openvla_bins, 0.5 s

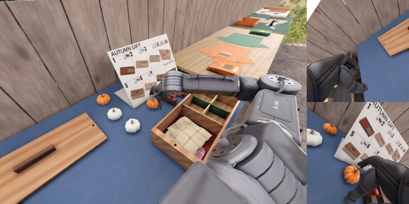R 11 -6 606, -4 67 74, -40 -68 61, 81, tips 13 -10 103, 20 88 105, 5 89 105, -8 34 56, -18 33 50. L -499 354 54, 0 73 68, 89 30 -33, 44, tips 13 -11 105, 17 -67 105, 3 -68 105, -11 -68 102, -24 -70 92. Base. Head -40 43. Camera 488, 0 -73 -68

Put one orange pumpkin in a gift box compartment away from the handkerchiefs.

125 122 134 126 133 130 255 128 128 128 128 128 128 128 128 128 128 128 128 128 128 128 128 128 128 128 128 128 141 128 128 128 128 128 128 128 128 128 128 128 128 128 128 128 128 128 128 128 128
